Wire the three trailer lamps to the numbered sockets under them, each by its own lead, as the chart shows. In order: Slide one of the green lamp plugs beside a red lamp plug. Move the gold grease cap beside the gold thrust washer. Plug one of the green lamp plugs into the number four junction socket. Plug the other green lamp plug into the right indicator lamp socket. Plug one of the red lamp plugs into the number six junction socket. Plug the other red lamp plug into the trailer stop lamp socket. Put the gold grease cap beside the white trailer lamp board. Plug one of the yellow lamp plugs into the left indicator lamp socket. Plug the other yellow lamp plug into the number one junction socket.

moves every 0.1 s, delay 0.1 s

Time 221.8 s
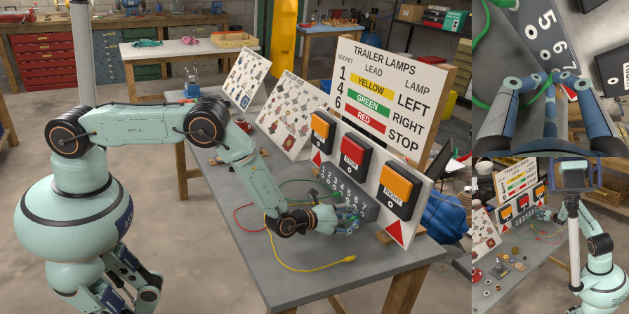C530 R591674454593520532538451421011t500486647i510506647m488507647e484589445

R500496499i480489485
R501497499t500518490i480489485m523484483
Rt500519489i480489485m525483482
Rt500521487i478488482m527481478
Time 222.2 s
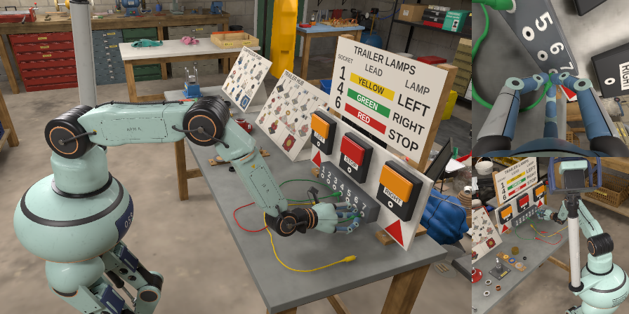C530 R591673454593521532538451421007t500488646i508504645m489508647e484588445

Rt500524486i475487480m529480476
Rt500524485
hold
R498500500
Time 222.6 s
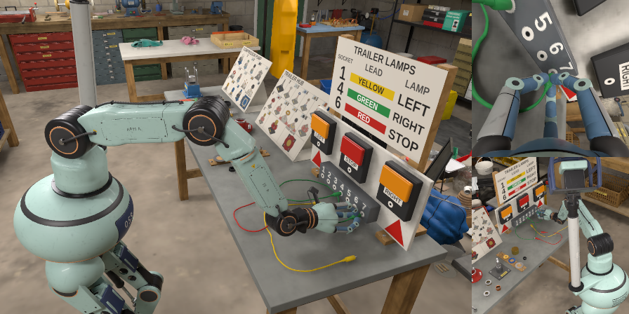C530 R591673454593521532538451421006t500488646i507504645m490508647e484588445

R495500499
R493500497
R491498496t500521487i478489483m526480478
R489492493t500517491i483492489m521483484
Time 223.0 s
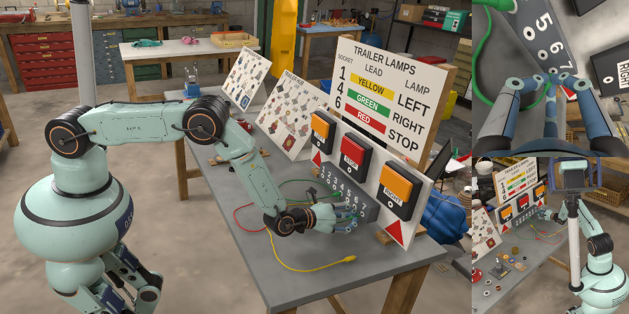C530 R589673453593521532538451421006t500488646i507504645m490508647e483586444

R488483489500499499500
R491474482m521482484
R498467476500500499500t499518489i482491487m523482482
R506466472501500499500t499520488i480491486m524481481
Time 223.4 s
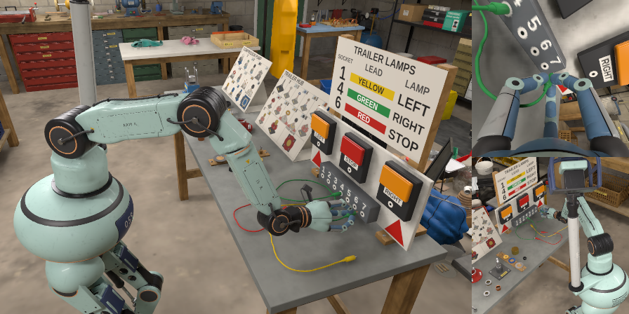C530 R585664446593519532538451422007t500488646i507504645m489507647e480577440

R514468473501500499500
R521475479500500499500t499520489
R524483486500500499500
R521492495
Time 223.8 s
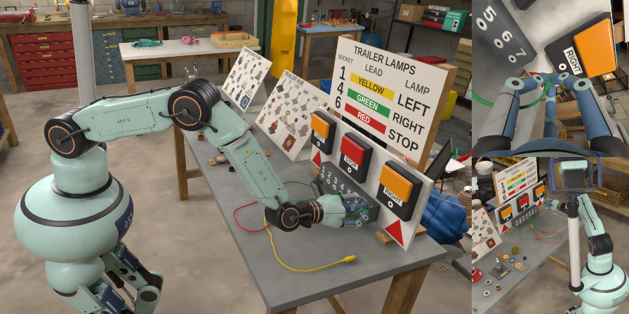C530 R592652436593518532537451421007t500488646i507504645m489507647e479576436

R515498500500500499500t499522487i478489484m527479478
R508501502t499523486i477489483m528478476
R502500501t499523486
Rt499523486
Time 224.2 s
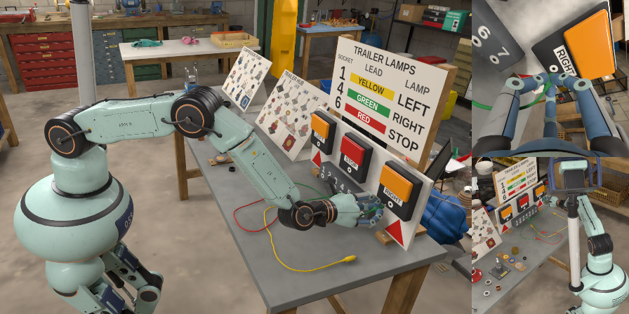C530 R598651436593517532537450421006t500488646i507504645m489507647e480579436

Rt499523486
hold
R502499500499500504500
R503498500498499507500
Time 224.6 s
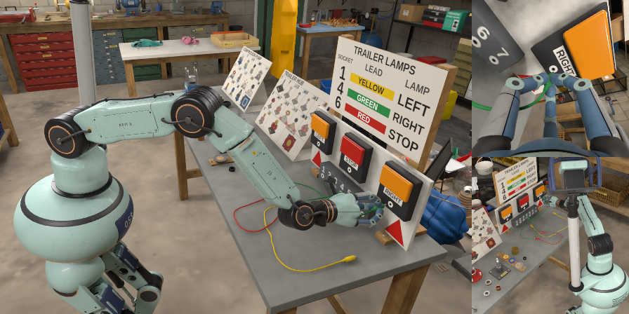C530 R598651436593519532538451421006t500488646i507504645m489507647e479578436

R503497501497499508500t499524484i477489482m529477474
R503498501497499509500
R503498501497499509500
R503497500497500508500t499523485i477489483m528477475
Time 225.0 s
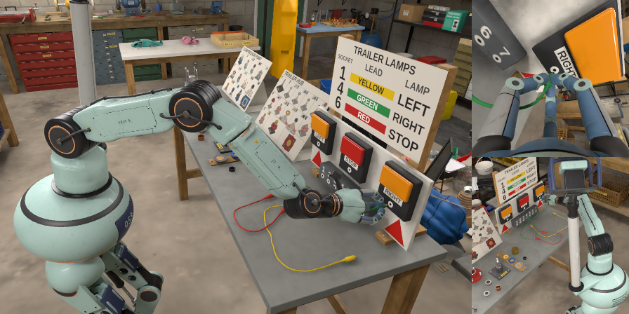C530 R599650436589532533545453424006t500489646i507504645m489507647e479575437

R502498500498500505500t499523486
Rt499523485
Rt499523485
Rt499523485
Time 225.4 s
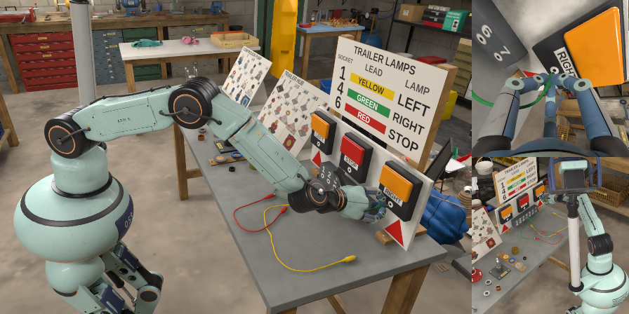C530 R600650436587537532547453425006t500489646i507504645m489507647e478574438

Rt499523485
Rt499523486i478489484
R501500501500501500500t499523485m529477474
R502500501t499523485
R502500501t498523485
R502500501t498523485i479489484
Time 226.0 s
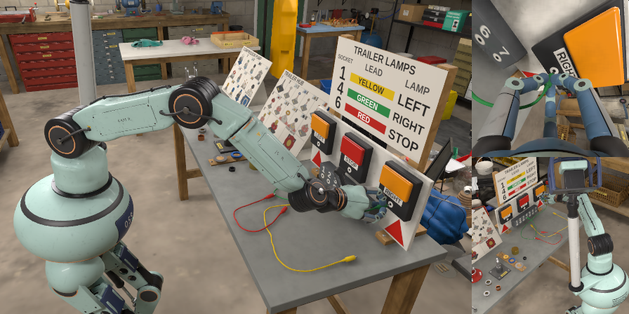C530 R600650436588537531546453425006t500489646i507504645m489507647e478574438

R503500501t498523486
R503500501t498523486i479489485
R504500501t498523486
R505499502t498523485i479490485
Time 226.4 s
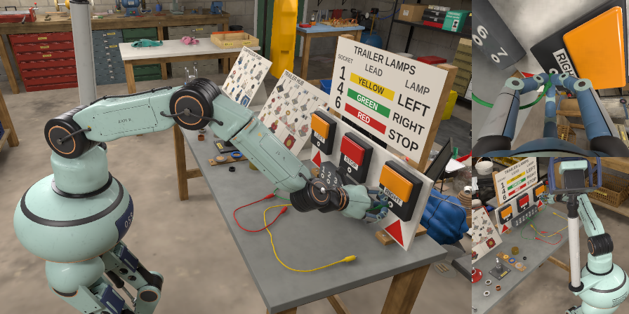C530 R602650437588537531546453425006t500489646i507504645m489507647e479575438

R505499502t498523485
R506499502t498523485
R507499503t498523486
R508499503t498523486i480490486
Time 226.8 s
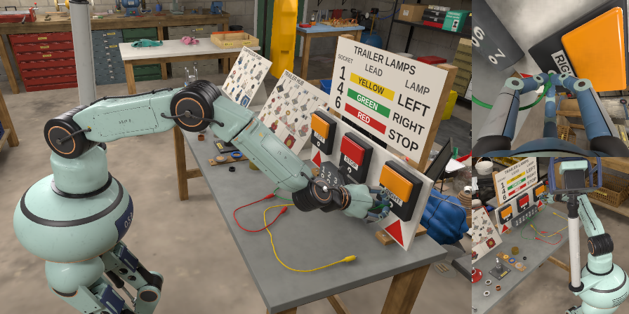C530 R603649437588537531546453425006t500488646i506504645m488506647e479576439

R507500503t498523485
R506500503t498523485
Rt498523486
R502500501t498524486i481490487
R500500500t498524486m530478473
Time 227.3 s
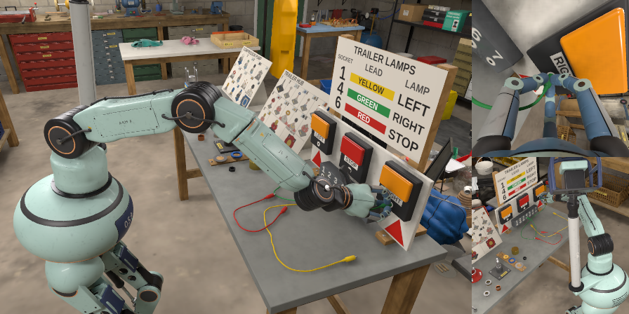C530 R604649437588537531546453425006t500488646i506504645m488506647e480577439

R498500500t498524485
R497500500t498524485
R498500499t498524485i481490487
R498500499t498524485
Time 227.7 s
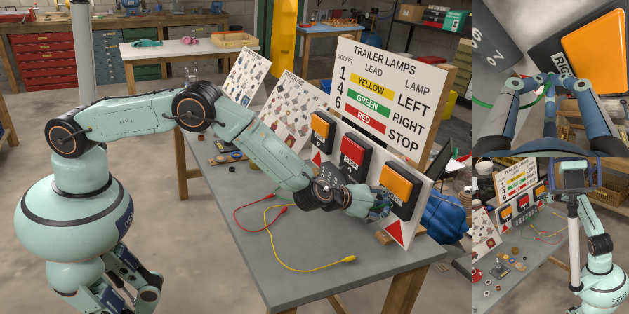C530 R604649438588537531546453425006t500488646i507505645m489506647e480576439

Rt498523485
Rt498524485i481490487
R500500500t498524485
Rt498524485i482490487
Rt497523485m530478473
Rt497523485
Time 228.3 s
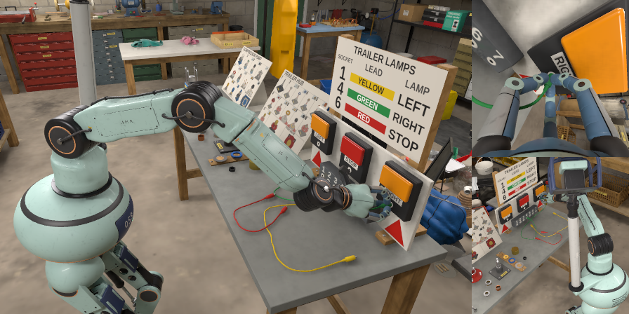C530 R604650437588537531546453425006t500488646i507504645m489507647e480576439

Rt498520488i484492490m527481478
Rt499509496i493496496m512491493
Rt500499500i501500500m499500500
Rt500497500i502501500m498501500
Rt500495500i504502500m496502500
R500500500t500490500i511506500m492504499
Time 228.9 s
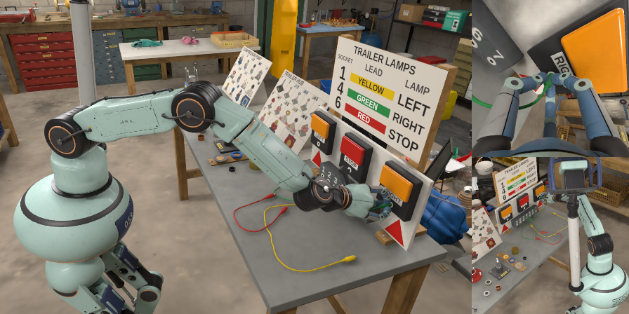C530 R603649437588537531546453425011t500486646i509505646m486508648e480576439

Rt500490500i511506501m492504499
Rt500495500m495503499
Rm499501500
Ri505503501
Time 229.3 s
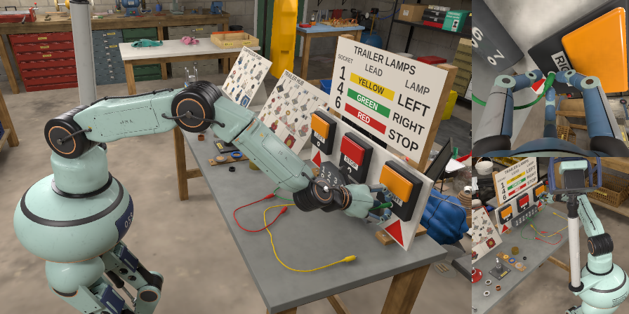C530 R603650437588537531546453425028t500477646i516509645m480512646e479576439

hold
R499499500i506503502
R496498499i506504502
R493494497i505503502
R489490496i501501500
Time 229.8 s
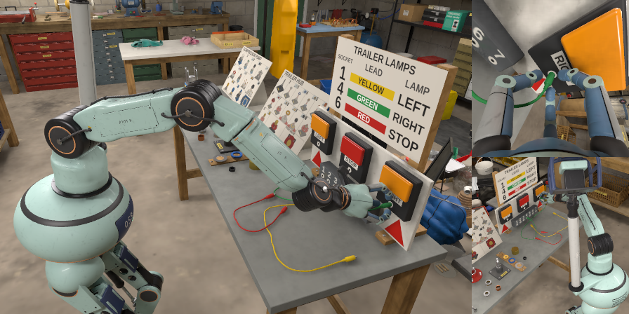C530 R602649437588536531546453425031t500477646i522512647m480512647e479574439

R484485495i498499500
R480481494i497498499
R481481493
R483484494
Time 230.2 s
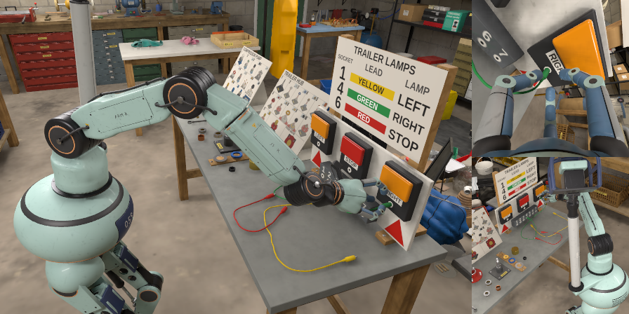C530 R595642434588536531546453425031t500477646i521512647m480512647e474563438

R490491497
R496496499
hold
hold
